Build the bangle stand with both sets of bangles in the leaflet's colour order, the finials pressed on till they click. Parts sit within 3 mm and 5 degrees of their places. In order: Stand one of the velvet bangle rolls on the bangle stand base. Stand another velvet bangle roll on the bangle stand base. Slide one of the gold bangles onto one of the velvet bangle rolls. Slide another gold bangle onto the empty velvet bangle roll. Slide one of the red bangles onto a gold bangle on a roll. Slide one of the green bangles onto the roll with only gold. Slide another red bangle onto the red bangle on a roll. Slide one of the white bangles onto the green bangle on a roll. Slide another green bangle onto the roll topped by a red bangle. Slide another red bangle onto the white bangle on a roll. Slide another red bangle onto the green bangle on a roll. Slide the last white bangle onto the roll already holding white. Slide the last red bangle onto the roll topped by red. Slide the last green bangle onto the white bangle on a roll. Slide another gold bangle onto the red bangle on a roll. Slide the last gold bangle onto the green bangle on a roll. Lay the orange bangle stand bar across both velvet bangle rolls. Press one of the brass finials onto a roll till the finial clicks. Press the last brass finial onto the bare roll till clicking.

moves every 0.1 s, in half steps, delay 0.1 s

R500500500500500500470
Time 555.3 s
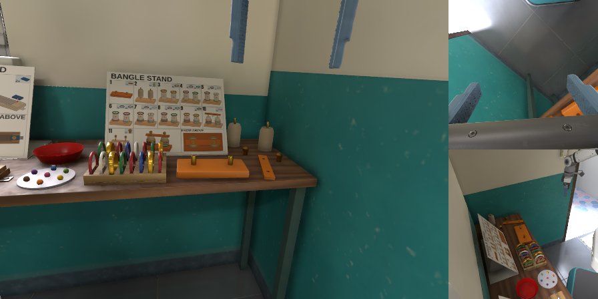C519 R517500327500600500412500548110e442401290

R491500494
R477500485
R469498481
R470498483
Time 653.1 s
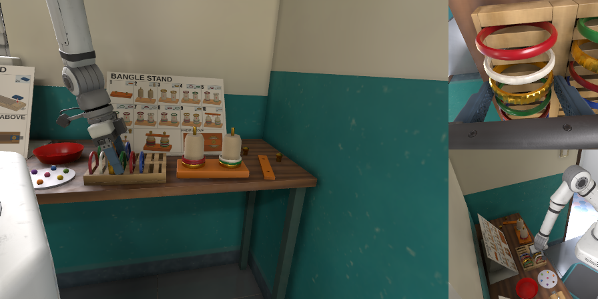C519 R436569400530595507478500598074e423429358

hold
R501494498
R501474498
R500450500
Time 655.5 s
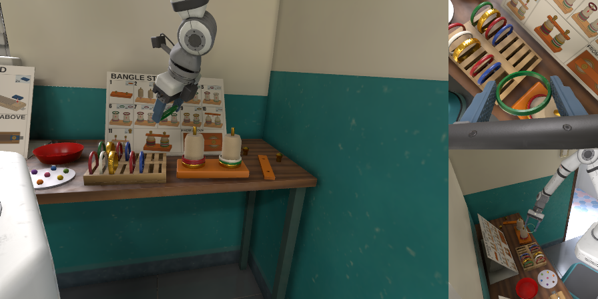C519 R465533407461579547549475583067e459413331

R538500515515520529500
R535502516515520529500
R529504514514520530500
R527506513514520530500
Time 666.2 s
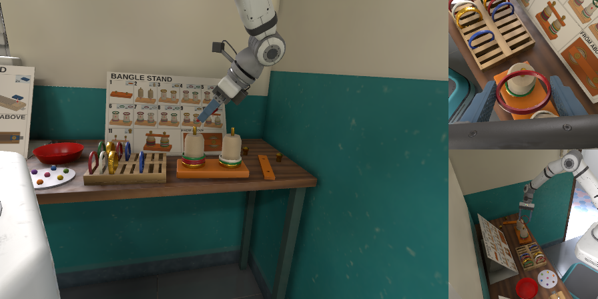C519 R491533414440575528527486595067e480430342

R548506517506514535500
R544506517506514535500
R540508516506514535500
R536508514507512533500
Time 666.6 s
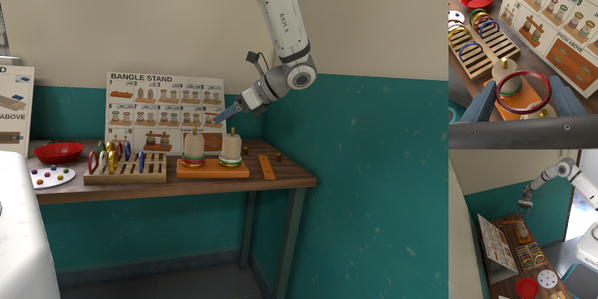C519 R501534417426556537540491591067e493443345

R533508512507512533500
R526508512506510528500
R518506509504508519500
R509504504501506513500
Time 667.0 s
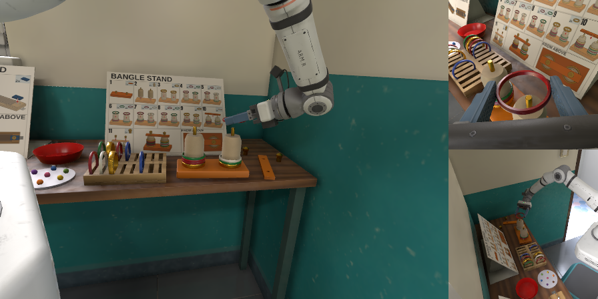C519 R509536420419536546548498587067e502457346

R504500501
hold
hold
hold
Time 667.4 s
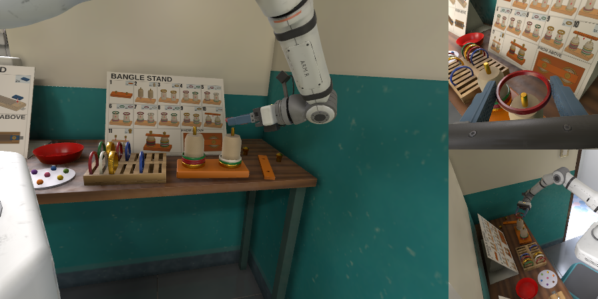C519 R510537421418531548551500586067e503460346

R493522503
R487544506
R488556507500498500500
R493560503
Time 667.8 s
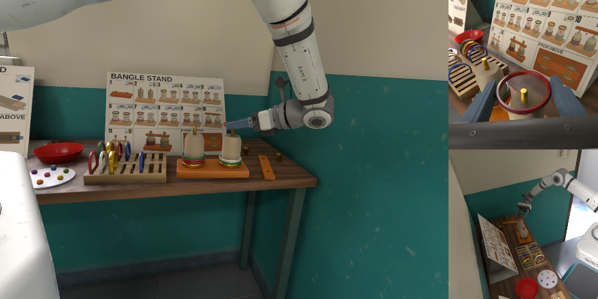C519 R509541421418531548551500586067e503463347

R497568501
R499572502
R500564500
R498546499
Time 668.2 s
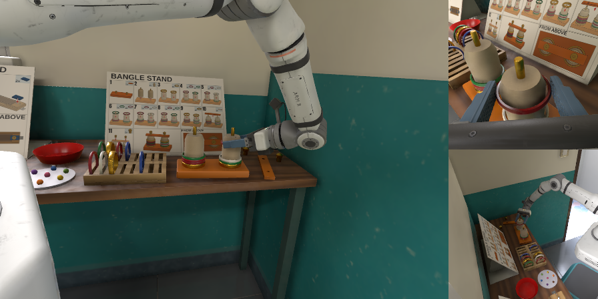C519 R508556422417531547550500587067e506473350

R498524499
hold
R500500500
hold
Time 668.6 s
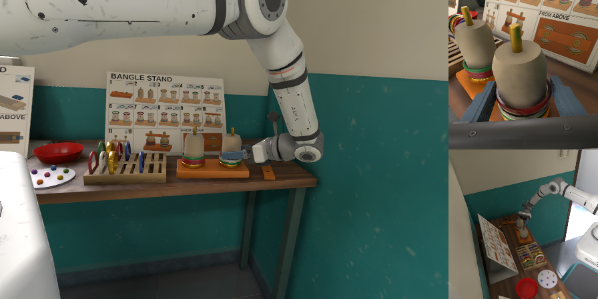C519 R508562422418531547550500587067e506478351

R500500500500500500510
hold
hold
hold
R502496497
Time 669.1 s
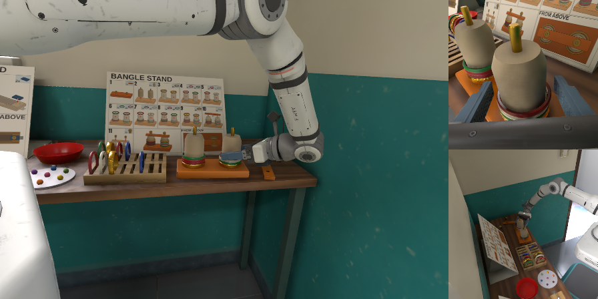C519 R508562422418531547550500587077e506478351

R515480491
R531462482
R539440473500498493500
R539426470499496487500
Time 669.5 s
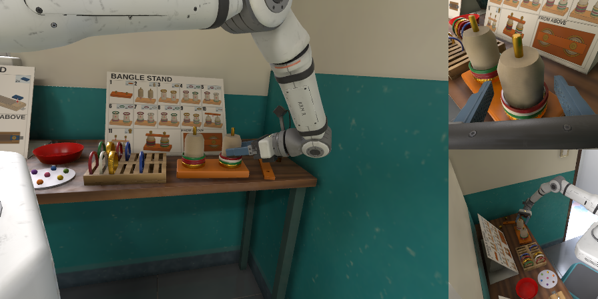C519 R512557419418532547550500587077e508476349

R514428478496490476500
R487442487495488468500
R464454496494486465500
R449466498492486464500
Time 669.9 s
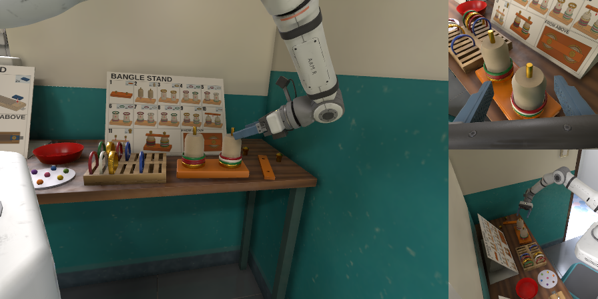C519 R514543415423548541543493590077e504460344

R436480499494486462500
R423488500494486462500
R411500504494486465500
R403510506494486465500
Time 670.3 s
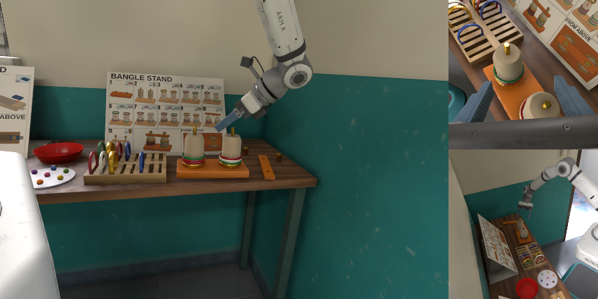C519 R499539415435570531531487594077e490441345

R399516505494486465500
R396514506494486465500
R396514506494486465500
R397514507494488465500
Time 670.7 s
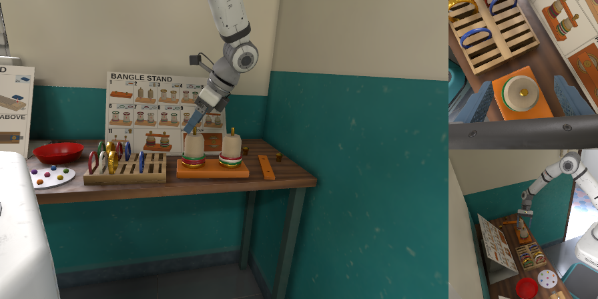C519 R477542417453585522518485597077e472429347

R397514507494488465500
R397514507494486465500
R401514505494486462500
R407514506495488463500
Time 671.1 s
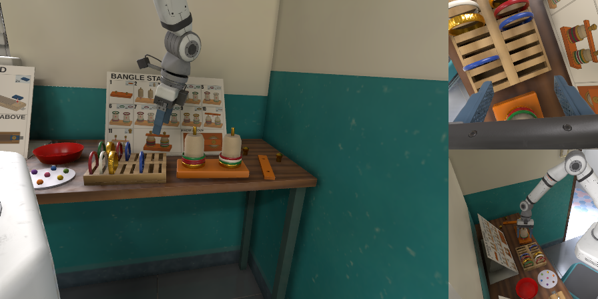C519 R454546418475596515504486599077e453422348

R417516506494488465500
R427520505494486465500
R437522504495486463500
R443522503495488463500
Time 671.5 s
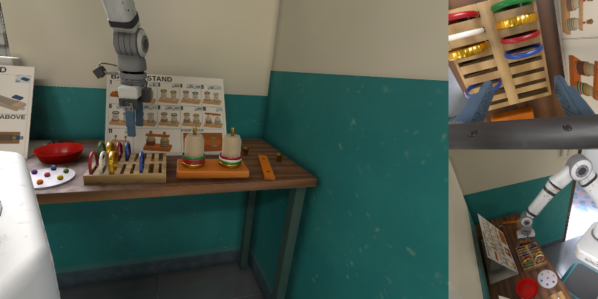C519 R437550419501600510491490599077e436422351

R453524503494488465500
R461522501495488468500
R473516501495490475500
R481510500498494482500
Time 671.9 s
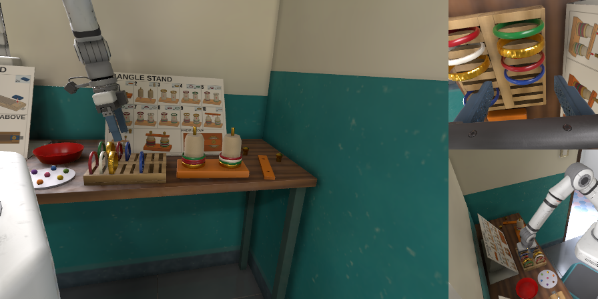C519 R427554420525597507480498598077e423426356

R490506501499498490500
hold
hold
hold
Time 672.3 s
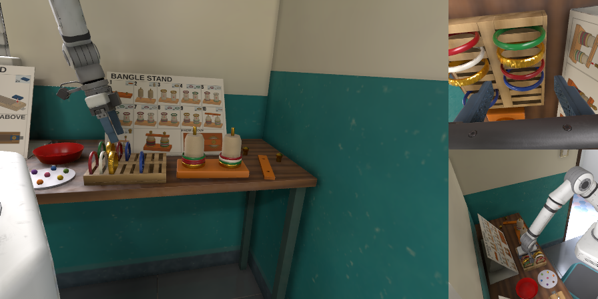C519 R425556420531595507479500598077e419429357

hold
R500516500
R501532498
R500544500
R500548500
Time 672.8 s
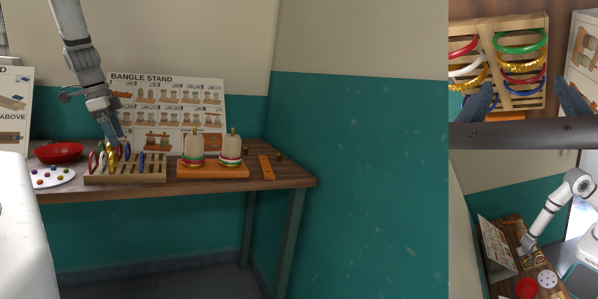C519 R425559420530595506479500598077e418430359

R500542500500498500500
R500532500
R500518500
R501510498
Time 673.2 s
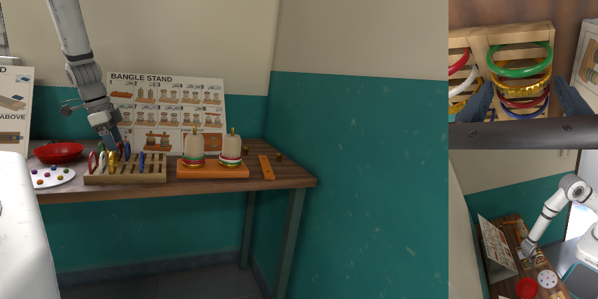C519 R425568420530595507478500598077e418436363

hold
hold
R500500500500500500486
hold
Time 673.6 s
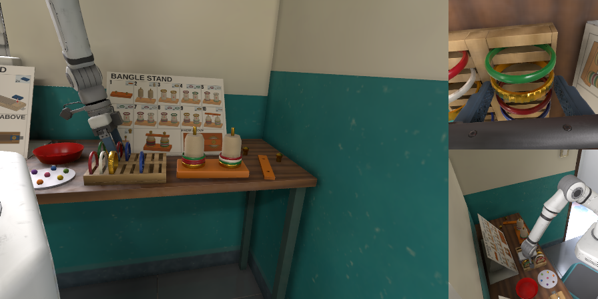C519 R426569420530595507478500598077e418437364

hold
hold
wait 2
R500496500
R500474500
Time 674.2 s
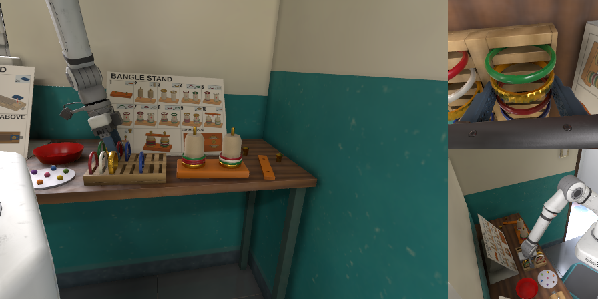C519 R426569420530595507478500598067e418437364

R500448500
R500420500
R501406498501502503500
R509410497506508513500
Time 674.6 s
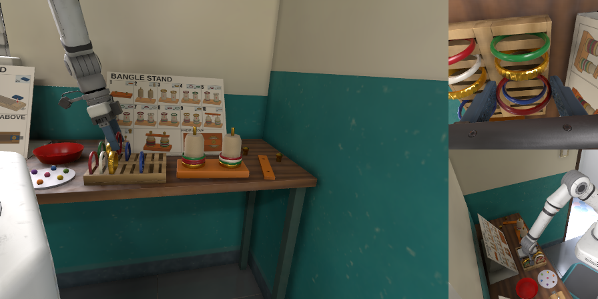C519 R426559420530595507478500597067e419430359

R519424493509514523500
R524440492511518527500
R524452492512520529500
R529462493514520530500
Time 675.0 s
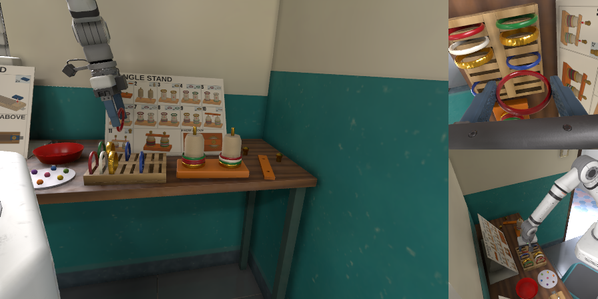C519 R429542419517598511487491599067e426419347

R532470495514520530500
R537478495514520530500
R540482493514520530500
R545488494514520530500
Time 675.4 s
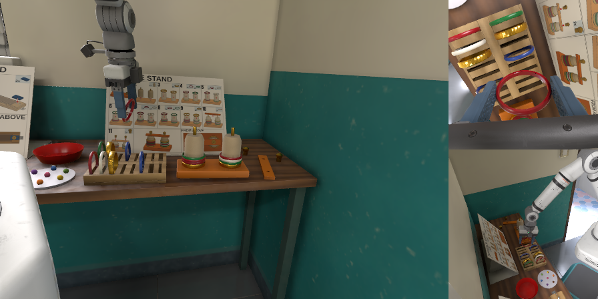C519 R436535417497598519505481598067e435413339

R549494494512520532500
R551498495514520530500
R553498496514520530500
R551498495514520530500
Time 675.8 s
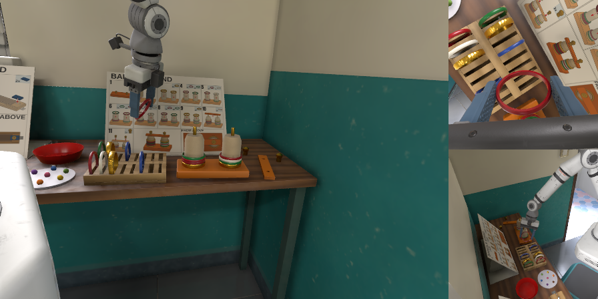C519 R446534416479593531525475593067e444412336

R552498498514520530500
R553498499514520530500
R553498496514520530500
R550498497514520530500
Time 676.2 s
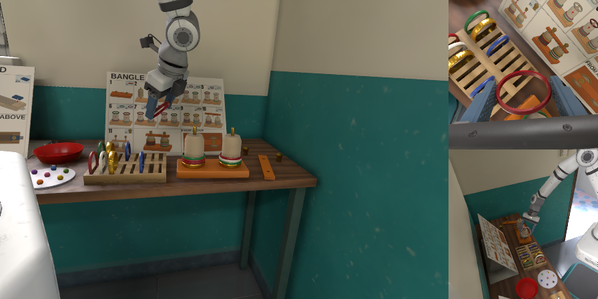C519 R458533415464582544545474586067e454414335

R547500497514520530500
R544502498515520529500
R542504499514520530500
R538504501514520530500
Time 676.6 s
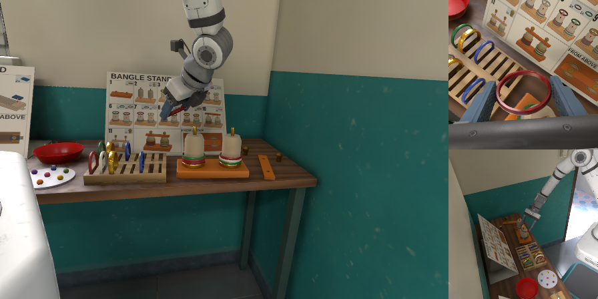C519 R468533415455568558562478575067e465418336

R534506503514520530500
R531506504515520531500
R529508503514520530500
R528510501513520528500
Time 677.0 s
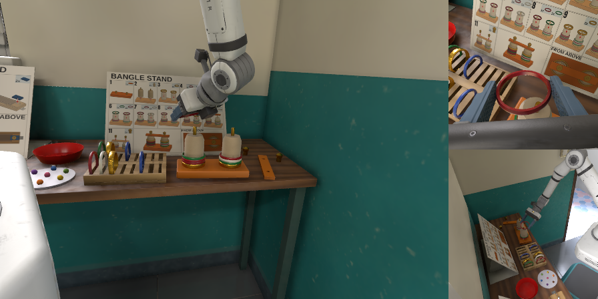C519 R476535415450550571577487563067e476424338

R523510501514518526500
R518506502510514521500
R513504502506510516500
hold
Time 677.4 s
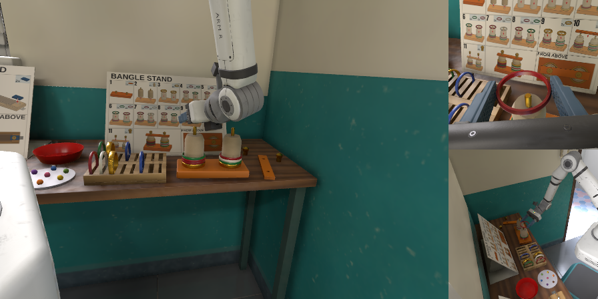C519 R481537416452534581586498552067e484431341

hold
R500500500
hold
hold
hold
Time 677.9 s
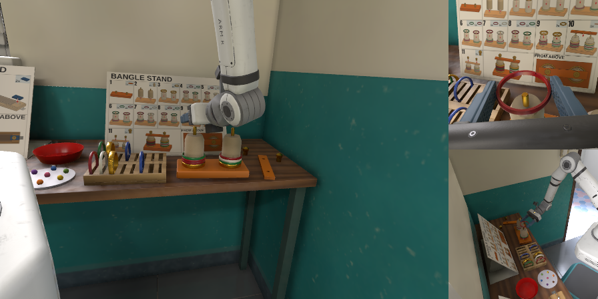C519 R482537416453531582587500550067e485433341

R496520507
R495540511
R497554512
R498556506
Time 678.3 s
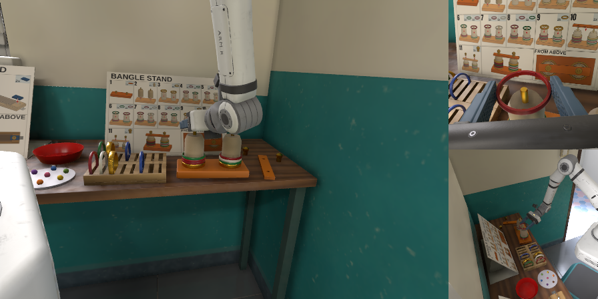C519 R481543417453531582587500550067e486436344

R499562502
R499566502
R500558500
R498544499500500500500
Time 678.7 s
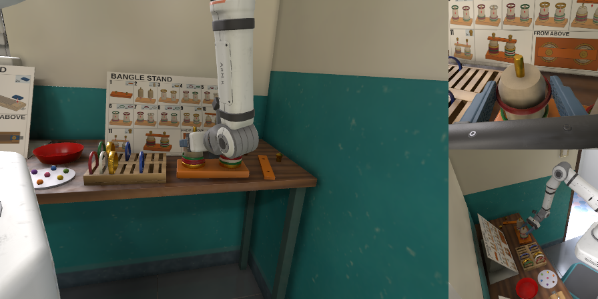C519 R481556418453531582587500550067e491447350

R501522498
hold
R500500500
hold
hold
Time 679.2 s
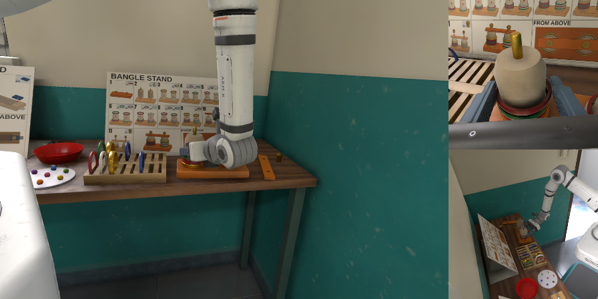C519 R481560418453531582587500550067e493452352

hold
R500498500500500500510
hold
hold
hold
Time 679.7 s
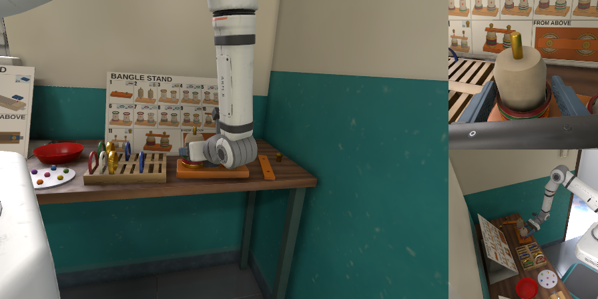C519 R481560418453531582587500550075e493452352

R504492491
R514478475
R519458460499498497500
R521440449497494493500
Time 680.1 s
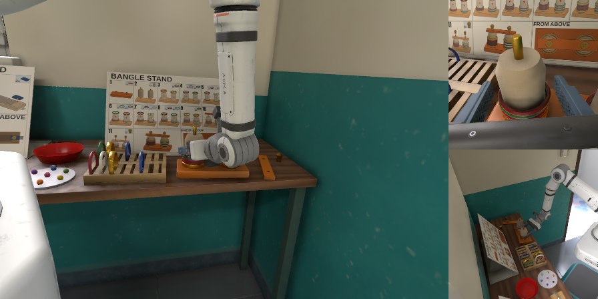C519 R483558416453531582587500550077e493450350

R515434452493490486500
R501440469489484476500
R487452484488480471500
R477462487486480470500
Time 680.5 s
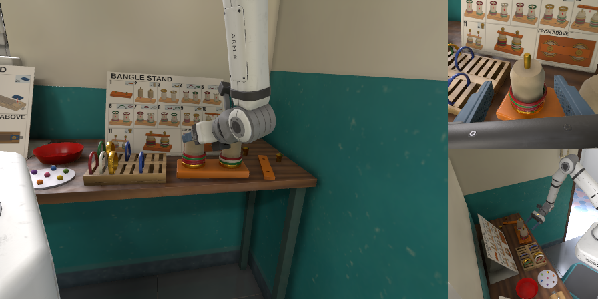C519 R486545407451540577583493556077e490435339

R472468489485480471500
R464474489487480472500
R456484490488480471500
R451494492486480470500
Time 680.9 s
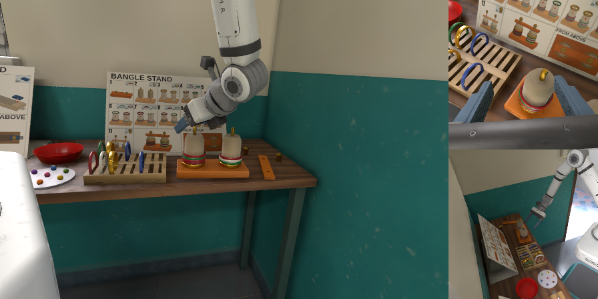C519 R479538404451558565571482568077e478423334

R445500493485482471500
R439504494485482471500
R438506493486480470500
R438506493488480471500
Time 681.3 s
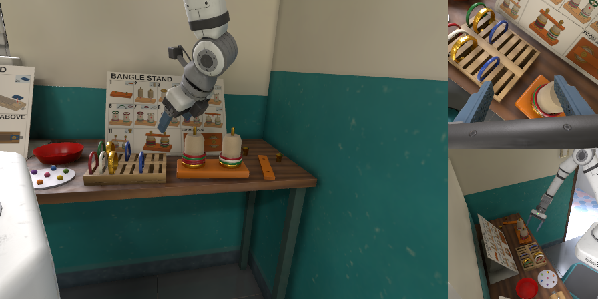C519 R468538403458574552556476580077e465415332

R439506494488480471500
R439506494487482472500
R438506493485482471500
R441506492485480471500
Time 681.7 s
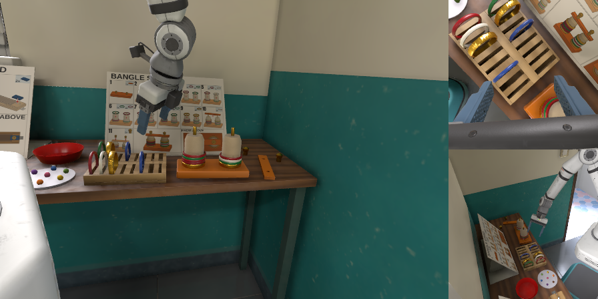C519 R454540401469586539538473589077e452411331

R442504493486480470500
R444506494488480471500
R447510494487480472500
R451514494485482471500
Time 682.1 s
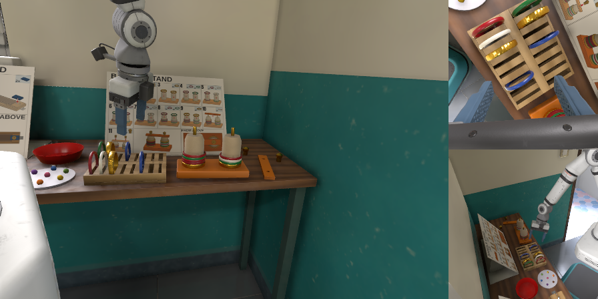C519 R442541400485595527518476595077e441409331

R457518496486482470500
R463524495488482471500
R468528494488482471500
R473532494486480470500
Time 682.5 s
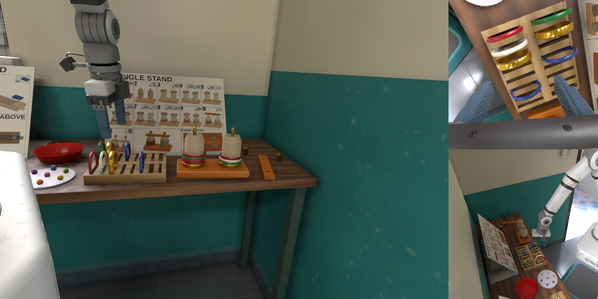C519 R432545399503599516500484599077e431411336

R476534496487480472500
R479536496489482473500
R483530496489486476500
R487520498492490483500
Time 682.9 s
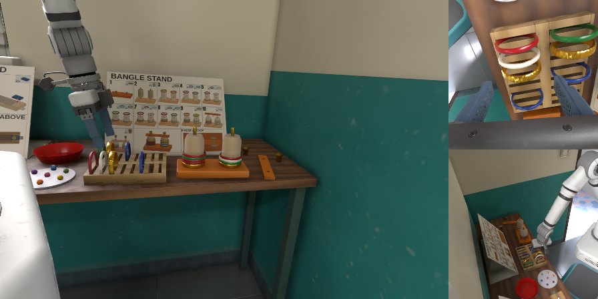C519 R426552398522597509483495598077e422416344

R494512498495494490500
hold
R498500499
hold
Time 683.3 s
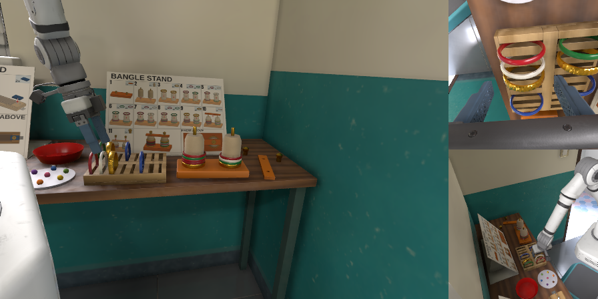C519 R424555397530595506478500598077e418420347

hold
R500516500
R500534500
R500546500
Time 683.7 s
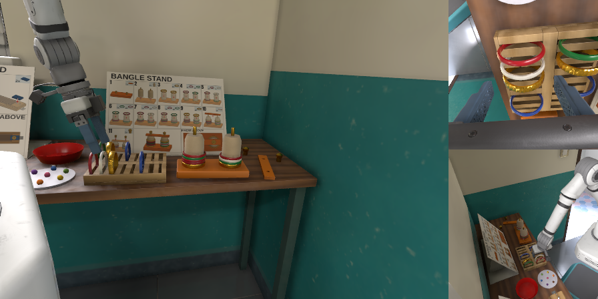C519 R424557397530595506478500598077e418420348

R500548500
R498542499
R497530501
R500518500
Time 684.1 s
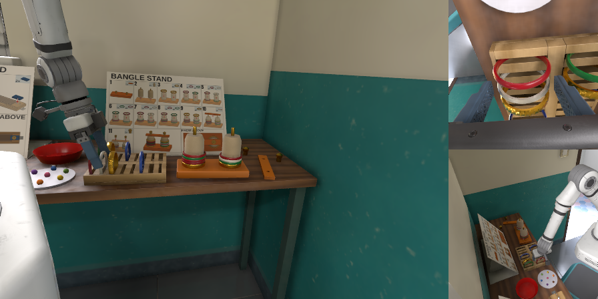C519 R424566397530595506478500598077e416427355

R500510500
hold
hold
R501500498500500500486
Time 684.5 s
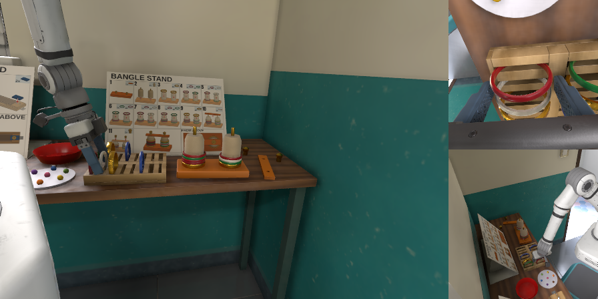C519 R424569397530595506478500598077e415429356

hold
R500500500
hold
hold
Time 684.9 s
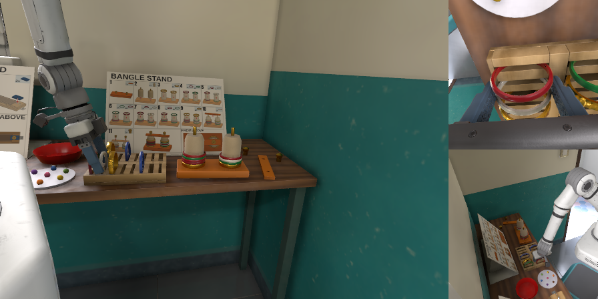C519 R424569397530595506478500598067e415429356

hold
R500494500
R500476500
R500452500
R500424500
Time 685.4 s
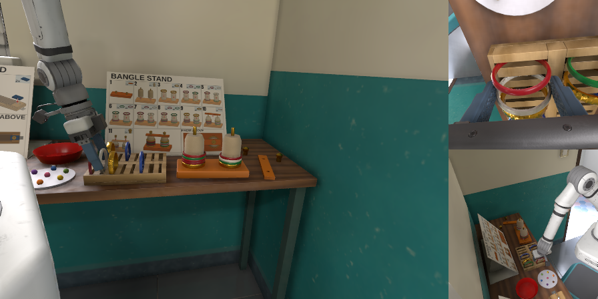C519 R424566397530595506478500598067e416427355

R503408499501500503500
R514410500502504511500
R529420503503508521500
R541438507504512531500
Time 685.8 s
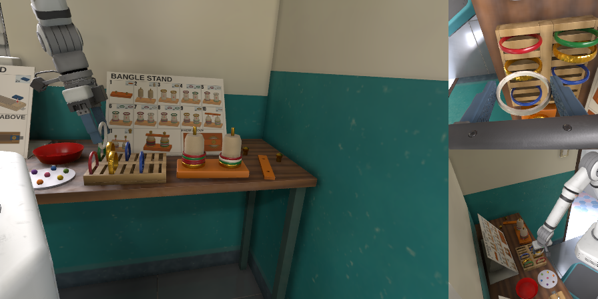C519 R426547397525597507480498598067e420416342

R545452508504514534500
R553462511506512535500
R559468512506512535500
R564476516506512535500
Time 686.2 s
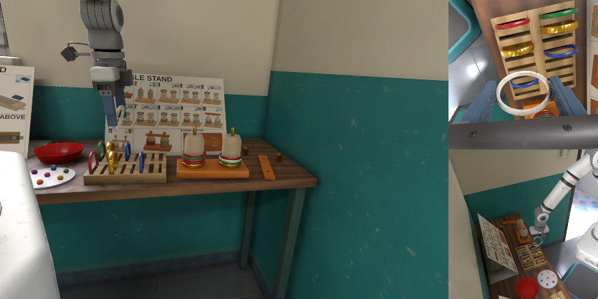C519 R437537399500600510491490599067e433409333

R569484519506512535500
R577490522504514534500
R584496521504514534500
R587498524507512533500
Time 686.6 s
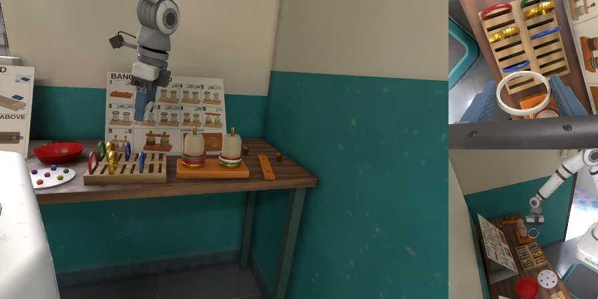C519 R453534403476596514504486599067e445410333

R589500525507512533500
R589498525506512535500
R587498524506514535500
R586500523506514535500
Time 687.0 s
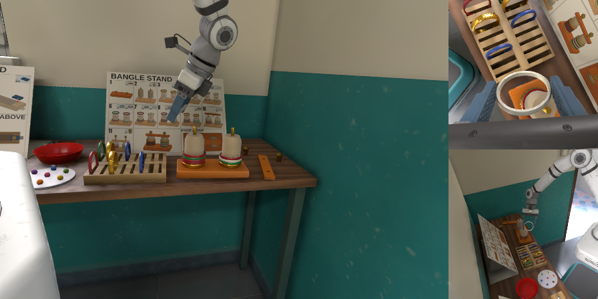C519 R472533409454586522517485597067e462417338

R581500522506514535500
R576502523506512535500
R571502523506512535500
R565504521506514535500
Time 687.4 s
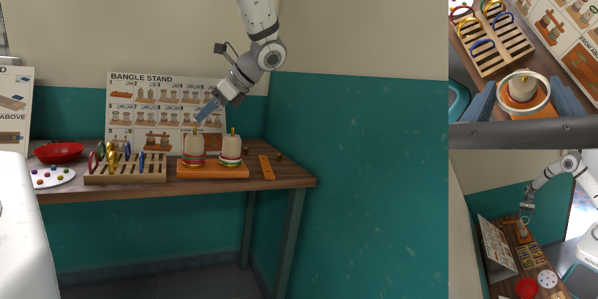C519 R489534414436570530530487595067e479429342

R561506521507514533500
R555508519507514533500
R548508517506514535500
R542508516504512534500
